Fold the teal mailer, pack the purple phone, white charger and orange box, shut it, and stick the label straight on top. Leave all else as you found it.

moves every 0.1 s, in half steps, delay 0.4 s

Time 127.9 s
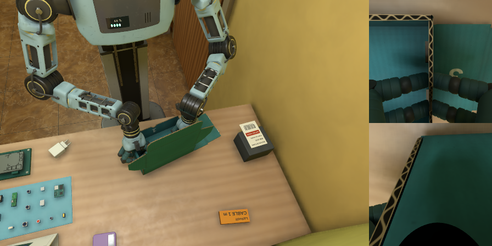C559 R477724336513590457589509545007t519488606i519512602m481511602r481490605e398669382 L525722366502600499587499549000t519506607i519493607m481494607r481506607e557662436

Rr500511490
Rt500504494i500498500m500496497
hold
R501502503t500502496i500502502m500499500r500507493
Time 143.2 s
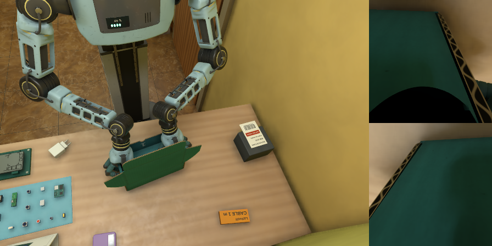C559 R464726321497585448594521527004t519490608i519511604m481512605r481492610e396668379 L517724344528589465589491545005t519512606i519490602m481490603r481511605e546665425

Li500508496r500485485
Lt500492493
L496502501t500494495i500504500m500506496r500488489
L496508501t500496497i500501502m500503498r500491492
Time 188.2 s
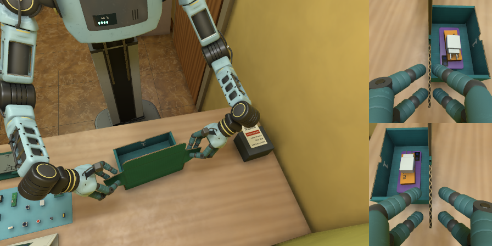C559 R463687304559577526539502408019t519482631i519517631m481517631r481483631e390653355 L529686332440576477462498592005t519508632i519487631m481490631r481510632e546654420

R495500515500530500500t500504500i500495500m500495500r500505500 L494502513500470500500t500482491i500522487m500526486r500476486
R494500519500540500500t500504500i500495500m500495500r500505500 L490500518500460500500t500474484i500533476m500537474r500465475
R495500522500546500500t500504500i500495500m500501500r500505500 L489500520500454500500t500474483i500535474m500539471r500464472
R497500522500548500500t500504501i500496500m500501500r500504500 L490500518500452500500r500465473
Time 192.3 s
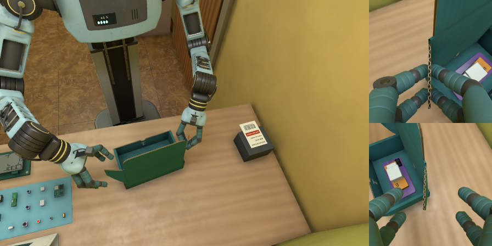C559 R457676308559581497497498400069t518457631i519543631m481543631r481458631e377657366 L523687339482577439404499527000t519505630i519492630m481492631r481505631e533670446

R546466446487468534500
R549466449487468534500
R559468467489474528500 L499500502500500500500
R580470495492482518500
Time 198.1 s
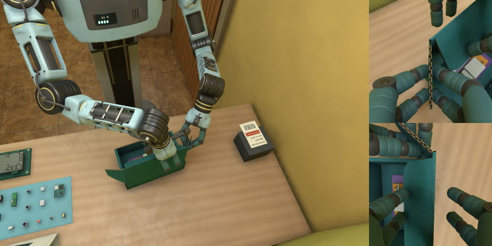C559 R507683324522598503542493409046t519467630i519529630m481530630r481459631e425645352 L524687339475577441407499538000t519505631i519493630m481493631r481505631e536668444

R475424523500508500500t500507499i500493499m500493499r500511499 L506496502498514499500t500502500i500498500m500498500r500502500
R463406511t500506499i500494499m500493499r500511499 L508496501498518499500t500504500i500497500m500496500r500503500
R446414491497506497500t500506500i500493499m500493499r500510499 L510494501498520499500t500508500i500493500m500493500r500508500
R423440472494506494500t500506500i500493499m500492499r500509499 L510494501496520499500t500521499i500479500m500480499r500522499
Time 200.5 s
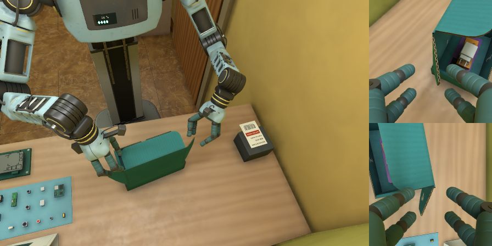C559 R465667311536592484522475406039t519473631i519528631m481527631r481472631e388650353 L533680343464576446422507563039t519528631i519473631m481473631r481528631e546663444

R458572469480520470500 L536524487482500466500
R473552461486514478500 L535516476487498477500
R488532454492510487500 L534508467492498485500
R499514464 L524502472
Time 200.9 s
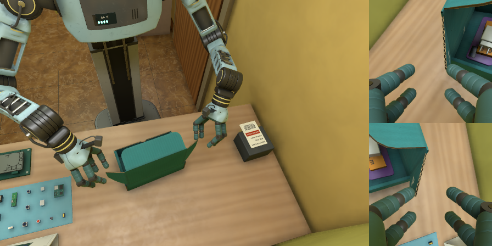C559 R454677305548583470505464407039t519473631i519528631m481527631r481472631e372654365 L540683342479576438427530561039t519528631i519472631m481473631r481528631e547662449

L512500483
R501500496498500499500
hold
hold
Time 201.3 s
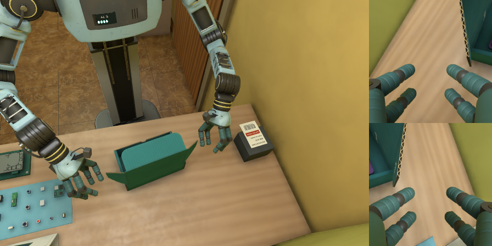C559 R450686298555574461493457410039t519473631i519528631m481527631r481472631e367656374 L546686337489573433431543558039t519528631i519472631m481473631r481528631e547662450

hold
hold
hold
R502498501
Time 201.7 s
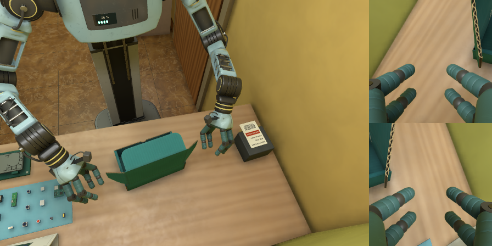C559 R450686296555573460493457410039t519473631i519528631m481527631r481472631e368657374 L547686336490573433431544558039t519528631i519472631m481473631r481528631e547662448

hold
hold
hold
R516500501503498503500 L485500499503498503500
R533500503507494504500 L466500499507494504500
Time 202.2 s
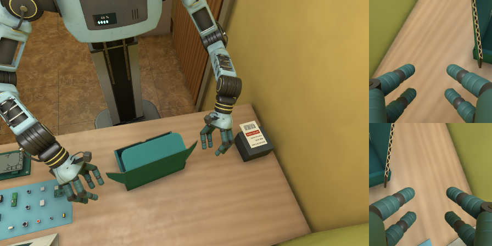C559 R450686296555573460493456410039t519473631i519528631m481527631r481472631e368657374 L547686336490573433431544558039t519528631i519472631m481473631r481528631e547662448

R538500519507490504500 L452500505507498504500
R532498536504488501500 L448500512503506503500
R528498541501478496500 L449498508499522504500
R530498535502466494500 L453498501496534505500
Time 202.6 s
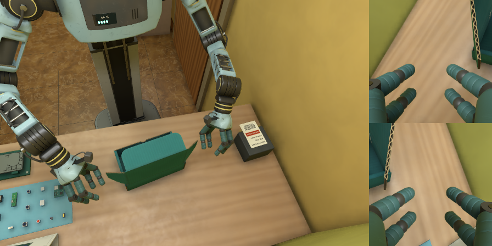C559 R452686296555574461493457410039t519473631i519528631m481527631r481472631e369657373 L546686336490574433431543558039t519528631i519472631m481473631r481528631e547662448

R534498524502458494500 L461498491496542505500
R534498518504454493500 L466498487497546508500
R530498516506452494500 L472498489499546508500
R525496513509452492500 L474496489501548511500
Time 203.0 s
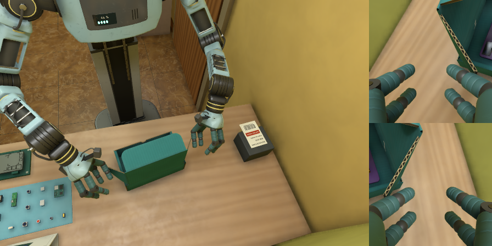C559 R458686301558575468502459409039t519473631i519528631m481527631r481472631e371657371 L537686337484575435433540563039t519528631i519472631m481473631r481528631e545663447

R523494512510452495500 L476494490503546511500
R523494512510454495500t500499501 L476494490503546511500
R526494511510454495500 L477494488503546511500
R527496507509454497500 L478494484503546509500
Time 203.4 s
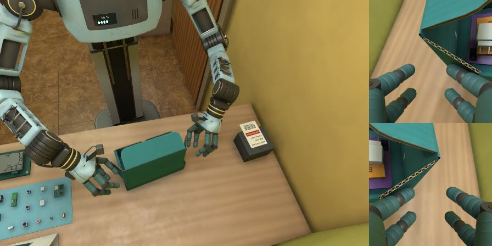C559 R463686304567574487526461411039t518473631i519528631m481527631r481472631e374656367 L531686335465573442450539578039t518528631i519472631m481473631r481528631e548661443

R526496504509454499500t501499500 L480494483504546508500
R524496504507456498500 L482496485502544507500
R516496503504468499500t500500499 L489496490503532505500
hold
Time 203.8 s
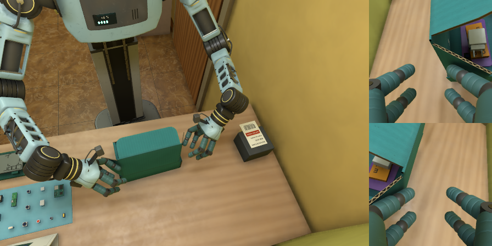C559 R467686306569571510548465419040t518472632i519528631m481527631r481472631e380654361 L527685333446571455471535589039t518528631i519472631m481473631r481528631e549658435

L496496501500506500500
hold
hold
R499498502
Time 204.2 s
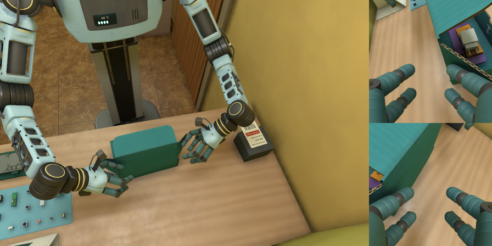C559 R471685306565570529565468431040t519472631i519528631m481527631r481472631e390651353 L524685330434569470491532594039t519528631i519472631m481473631r481528631e549654424

hold
R488498498496510499500 L508502507499492497500
R471498492491522497500 L521502513496480494500
R453498489487534496500 L529502520492472493500
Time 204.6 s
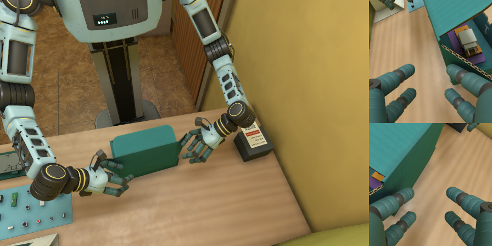C559 R471685307565570530566468432040t518472631i519528631m481527631r481472631e391650353 L524685330434569471493533594039t519528631i519472631m481473631r481528631e549654422

R447496489485538495500 L532500523491468491500
R438498496487540496500 L532502523489466490500
R434500503488542498500 L535502522489466490500
R427504511492544499500 L531504521490466492500
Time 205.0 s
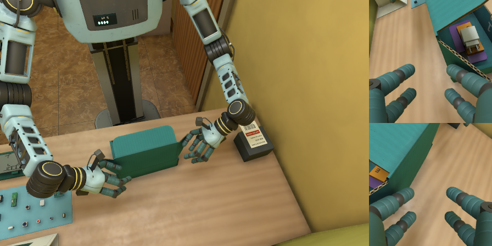C559 R470685306566570525562466430040t518472631i519528631m481527631r481472631e388651354 L525685331436570468489533594039t519528631i519472631m481473631r481528631e549655425

R425506515495544503500 L525504521494466494500
R434506516495542503500 L515504518496466494500
R449508515495542503500 L509506516497464495500
R466508512496542501500 L506508515497464497500
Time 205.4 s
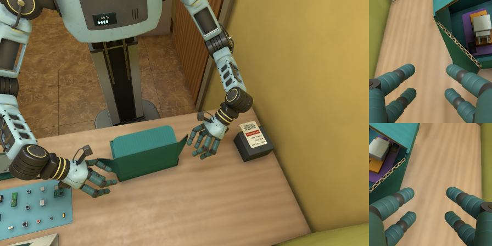C559 R458685304571570500541458419040t518472631i519528631m481527631r481472631e374654363 L532686334450571450472541587039t519528631i519472631m481473631r481528631e551658436

R477510511497544501500 L506508515497464497500
R484510511497544501500 L505508516497464497500
R484510511495544503500 L505508516497464497500
R484510511495544503500 L505508516499464497500
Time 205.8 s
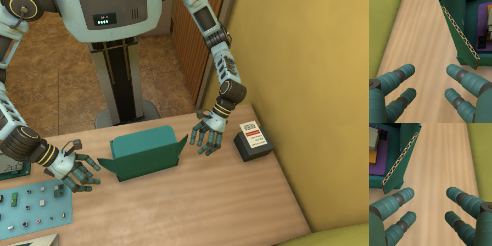C559 R447686306568571480520456412040t518472631i519528631m481527631r481472631e362652374 L535687337464571440456544578039t519528631i519472631m481473631r481528631e550660445

R484508509496544501500 L506506515499464497500
R489506507497534501500 L504504512499472497500
L502502507
hold
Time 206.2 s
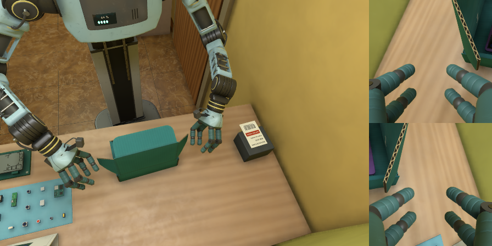C559 R444688307560571462498455411040t518472631i519528631m481527631r481472631e359654382 L536688339478571433441546567039t519528631i519472631m481473631r481528631e547662451

R499500502
hold
hold
hold
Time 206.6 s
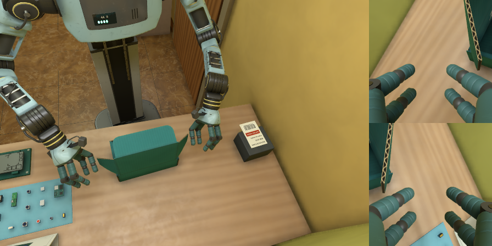C559 R442689308552571451482453413040t518472631i519528631m481527631r481472631e361658389 L537689341489570430433547557039t519528631i519472631m481473631r481528631e543665455

hold
R499498504
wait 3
R507500504500502500500 L490498499
R516500508 L482500496
R520500515500502500500 L475500500502500501500
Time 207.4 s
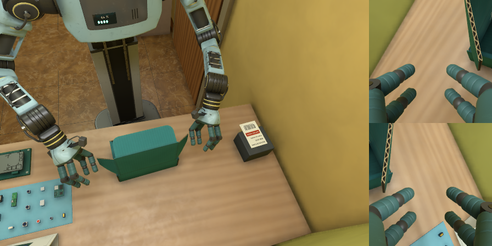C559 R442689308551571451482453413040t518472631i519528631m481527631r481472631e361658389 L537689341489570430433547557039t519528631i519472631m481473631r481528631e543665455

R518500523 L475500506
R514498528 L473498510
R516500528 L472500509
R520500528t500500501 L470500507
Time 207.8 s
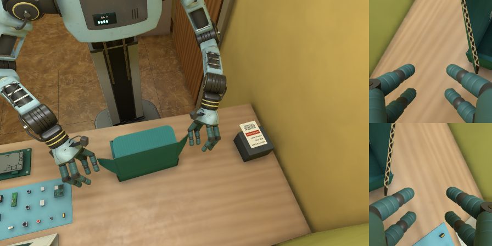C559 R443689308551571451481453414040t518472631i519528631m481527631r481472631e361658389 L536689340489570430433547557039t519528631i519472631m481473631r481528631e542665454

R522500524 L473500506
R516500516 L480500502
hold
hold
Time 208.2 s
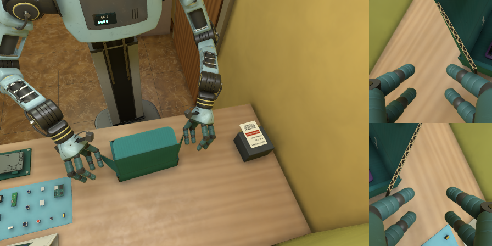C559 R446689312551571451481453414040t518472631i519528631m481527631r481472631e363660391 L532689341489571430433546558039t519528631i519472631m481473631r481528631e541666455

hold
Rt501500500
hold
R507498504502498501500 L493498502502500501500
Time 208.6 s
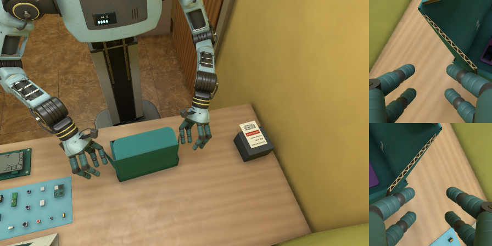C559 R449690315551571451481453414039t518472631i519528631m481527631r481472631e364661392 L528690342489571430433546558039t519528631i519472631m481473631r481528631e539667455

R516498508506494502500 L481498500504502501500
R525498508506486502500 L474498496506510502500
R527498507506476502500t500499499 L471498492506520502500
R524500504504468499500 L476500490503530503500
R521500501505462497500 L483500488503538505500
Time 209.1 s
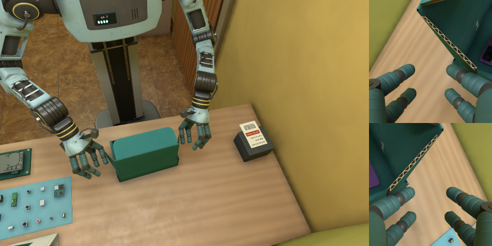C559 R449690315551571452482454413039t519473631i519528631m481527631r481472631e364661392 L528690342489571431433546558039t519528631i519472631m481473631r481528631e539667454

R515500499506458496500 L489502488502542507500t500501500
R514500496506456494500 L491502489501544509500
R514500496506456494500t500499501 L491500489501544509500t500502500
R514500496506458494500 L491500489499544508500
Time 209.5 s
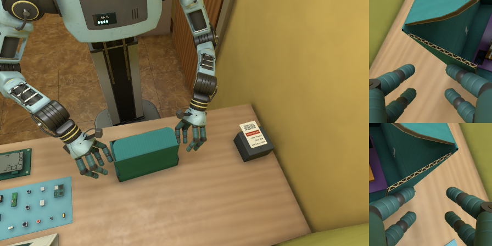C559 R454690316557573462495457410039t519473630i519528631m481527631r481472631e365660387 L523690340480573435440543567038t518527631i519472631m481473631r481528631e540666451

R514500496506458494500 L489500488501544509500
R516500497506456496500 L489500488502544507500
R518500497505456497500 L487500487502544507500t501502501
R517500499505456497500 L487500487503544505500
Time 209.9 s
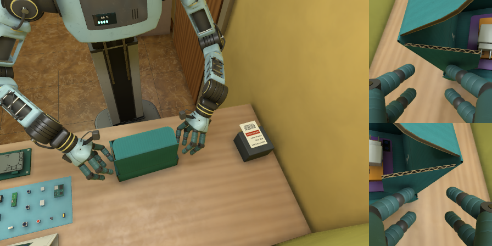C559 R456690316565572478514459410040t519472630i519528631m481527631r481472631e363656379 L521690338463573442455540580038t518527631i519472631m481473631r481528631e545663446

R517500499505456497500 L489500490503544505500
R517500499505456497500 L487500489503544505500t501500500
R516500501505464497500 L488500492503536505500t501499500
L493498496501522503500
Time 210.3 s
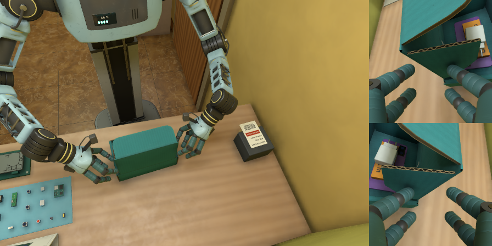C559 R459690315570571500539462416040t518472631i519528631m481527631r481472631e367655372 L519690336445571457478538590040t518529631i519472631m481473631r481528631e548660437

Rt500501500 Lt500498500
R501498504 L497498501500502500500
Rt500502500 Lt500497500
Lt500497499
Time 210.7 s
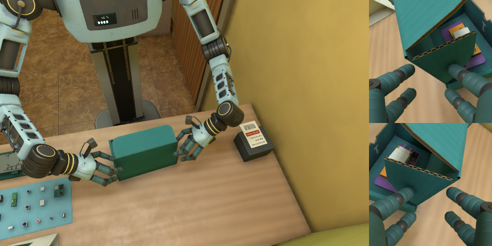C559 R462691315569570519557464426041t518471631i519528631m481527631r481472631e374654364 L517691334434570473500536593041t519530632i519472631m481473631r481528631e547657427

L499500502
hold
hold
R494508511500500500500t501506500i500495500m500496500r500505500 L496508513t500495500i500505500m500506500r500494500
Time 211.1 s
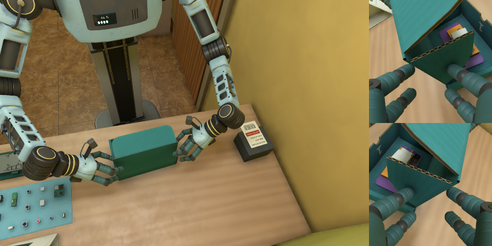C559 R462690315569569521559464428040t518471631i519528631m481527631r481472631e376654363 L517690334433570475502536593040t519529632i519472631m481473631r481528631e547656425

R489518520 L492516525499498502500
R486526529497498497500t500506500i500495500m500496500r500505500 L489524534496498501500i500505500m500506500
R485528531494500494500i500496500m500496500r500504500 L488528536491498501500t501500500i500501499m500502499r500498499
R485530533490500492500t500506498i500491498m500492498r500509498 L490530537487498500500t500494499i500510498m500510497r500490497
R487530532489500490500t500511496i500483494m500484495r500516495 L491530535485500501500t500493499i500511497m500511497r500489497
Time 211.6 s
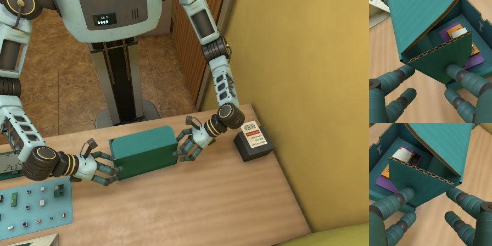C559 R462691316569569521559464428038t518473631i519527631m481527631r481473631e375654363 L517691334433570474502536593037t518527631i519473631m481473631r481527631e547656425

R489530532487500489500t500508498i500488496m500489497r500511497 L492530531483500501500t500493498i500512497m500511497r500489497
R491530528487500489500m500494499r500505499 L491530528483500501500t500494498i500510497m500507498
R490532524486502491500i500496500m500500501 L492532525484500499500t500494499i500509498m500505499r500495499
R491532522488500492500i500498500m500502501r500498501 L492532523485500499500
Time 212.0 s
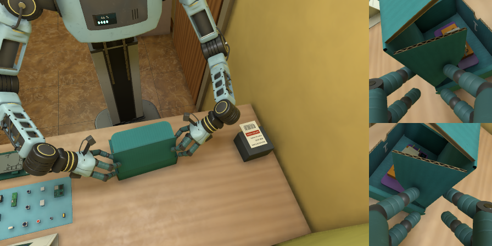C559 R460695320571568520558460429027t518479631i519522631m481521630r481479631e371656368 L515695340433568471501540592030t519523631i519477631m481480631r481521630e547660433

R492532518492500493500t500500501i500500501m500503501r500498501 L496532520489500501500
R493532515495500496500t500499501i500501501m500503501r500497501 L497532516492500499500t500499500i500504499m500499501r500501501
R495524509t500494502i500505502m500505502r500494502 L499522510t500501501i500502500m500497502r500503502
R499512504498500499500i500505501 L498514506t500502501i500500501m500495502r500505502
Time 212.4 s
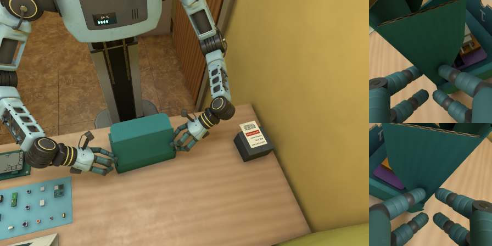C559 R458700325575565515555451432010t518487629i519513628m481511628r481489628e367657375 L514700345433565465501548588016t519517629i519485629m481491628r481510628e546662441

R501504503m500504501r500495501 Li500500501r500505502
Rt500497501i500503501m500503501 Li500499500m500496501r500505501
Rt500495501i500504501m500504501r500496501 Lt500501501m500497501r500504501
Lm500497501
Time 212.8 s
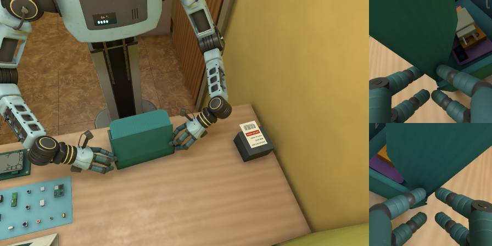C559 R456705327577563512554447434010t518487629i519513629m481514629r481487629e366658379 L513705347433563462501553585013t519515629i519486629m481492628r481509628e545664445

Rt501495501 Lt500501501r500502501
Ri500501500 Lt500501500
R499498502 L499498502i500500501
Lm500499500
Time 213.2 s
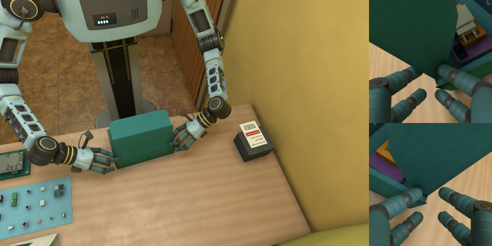C559 R456706327577563512554447435021t518482631i519519631m481518631r481481630e366658379 L513706347433563461501553585018t519517630i519483631m481487630r481514630e544664445

hold
L499500502i500500499
Rt499500500
R501498503502500501500t500499500i500502500m500502500r500498500 L499498502502500501500
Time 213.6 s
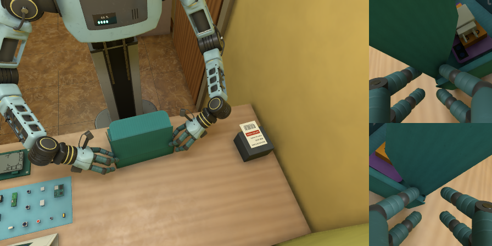C559 R456706327577563512554447435027t519478631i519521631m481520631r481480631e366658379 L513706347433563461501553585020t519519631i519482631m481485631r481516631e544664445

R503488503512502502500 L503486499511500506500t500501500i500499500m500498500r500502500
R504476506524502504500 L505474497521500513500t500503500i500497500m500495500r500504500
R504468506533504503500t500499500 L503468499527500520500t500503500i500496500m500494500r500506500
R502468507537506502500 L501468503530496523500
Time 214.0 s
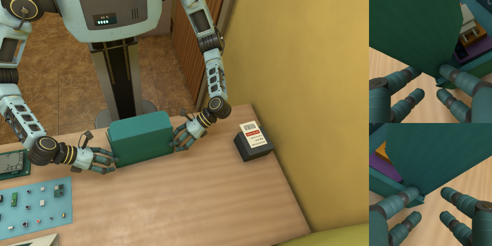C559 R456706327577563512554447435027t519478631i519521631m481520631r481480631e366658379 L514706347433563461501553585021t519519631i519482631m481484631r481516631e545664445

R502472507538508500500t500501500 L496474505530494525500
R501476509539510498500t500502499 L494476506530492525500
R503480509537512496500t500503499 L492480506527490526500
R507486511538514494500 L490484505527486528500
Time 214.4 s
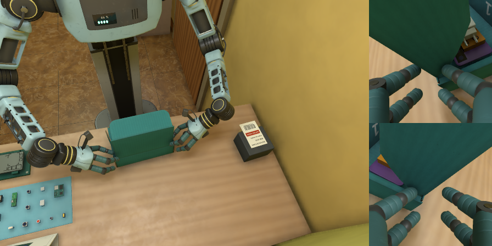C559 R457703327576562518554455429031t519475631i519522631m481522631r481478631e367658376 L514703347429562467498545589027t518523631i519479631m481481631r481519631e546663441

R511492512536516493500t501503500 L486492504523484527500t501499500
R515498513534520492500 L482498503521480526500
R518500515530522493500 L475500498518476523500
R524502516523524493500r500497501 L470502496515474520500r500503502
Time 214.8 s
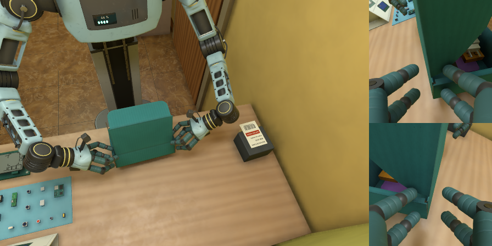C559 R457699328577557528550472418031t518476631i519523631m481522631r481478631e369658374 L514699348422557475489528595029t518523631i519478631m481478631r481522631e546662438

R527500515516520495500t501502500r500494503 L468500496509480516500
R527500515r500490505 Lt500499500r500509506
Rr500485508 Lr500515508
Rt501499500r500482509 Lr500519509
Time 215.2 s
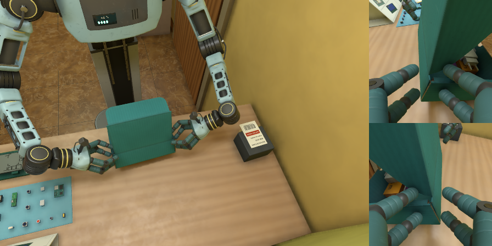C559 R457698329582549530541487409029t518477631i519523631m481522631r481482628e369659376 L513698349417549473477513596030t519524631i519478631m481478631r481518628e545663439

Rt501498501r500479510 Lm500501500r500523510
Rr500476511 Lt500501501r500526511
R524502510t500497501r500473511 L473504491m500502500r500528511
R523508501504502495500t500498500r500471510 L479508487500500506500r500531510
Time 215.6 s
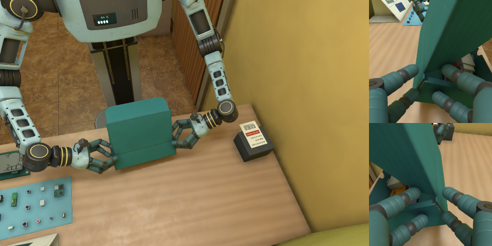C559 R457698330584547526533493406026t519480631i519523631m481523631r481489624e369659378 L513698349418547469468507595028t519521631i519478631m481476631r481510624e544664441

R523516493506502496500r500470509 L484516480502500507500m500501500r500531509
R526520485508502496500r500471507 L488520473504498508500r500531508
R525524481510502495500r500472505 L491524470506498508500r500529506
R526526479509504497500t500503499 L492526468506498508500r500526504
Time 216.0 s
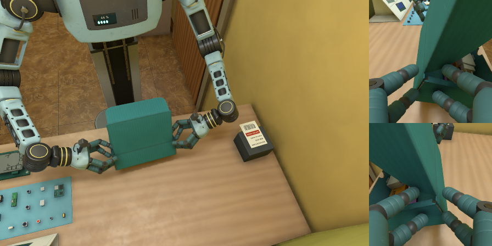C559 R457698329584548526533493406028t519478631i519523631m481523631r481488627e368659378 L513698349418547469468507595028t519522631i519478631m481477631r481511626e544664441

R526528479509504497500t500505499 L492528466506496508500r500522503
R527528477509506497500i500496499m500496499r500504500 L493528464506494508500t501495498r500517502
R526528479509506499500t500509498i500489497m500489497r500520496 L492526468506494506500t501494498r500511501
R525524481509506499500t500514495i500481493m500481493r500531490 L491524472506494506500t500492498i500504499m500504499r500494498
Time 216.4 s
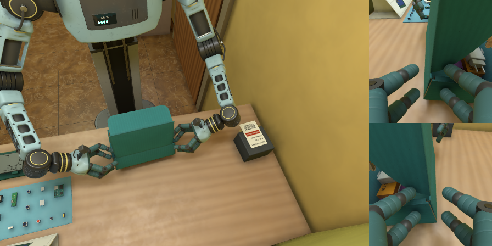C559 R457701326583548528534496406033t519474632i519523631m481523631r481476632e372660374 L515701346417548471469504595032t518525632i519478631m481478631r481523632e544663435

R523520487t500512496i500482493m500482493r500524491 L491520476t500485496i500512496m500513496r500481494
R515516492t500506498i500489496m500491497r500509497 L494516481t500480493i500523491m500523491r500469489
R506512496t500503500i500494499m500501501r500499502 L503508486t500481493i500524490m500524489r500469488
R496506492t500498501i500500502m500504503r500496503 L511504493t500492497i500510496m500509496r500486496
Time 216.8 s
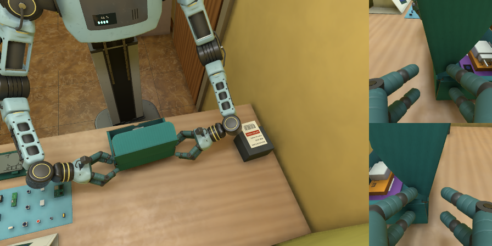C559 R459706321583547531535501406024t519479631i519519630m481519630r481475632e379660370 L517706341416547474470499595035t519529632i519478631m481478631r481534634e542660426

R479500487t501498501i500504503m500506503r500494503 L525500502t500498499i500501500m500496502r500503502
R461498483498500499500t501497502i500505503m500506503r500494503 L541498509498498499500t501501501i500497502m500492504r500507504
R453488484494500498500t500493502i500512503m500513503r500487503 L547486516496498499500t501503501i500495502m500490504r500509503
R455472489491500497500t500493502 L544470519491500497500t501509503i500487504m500484505r500511504
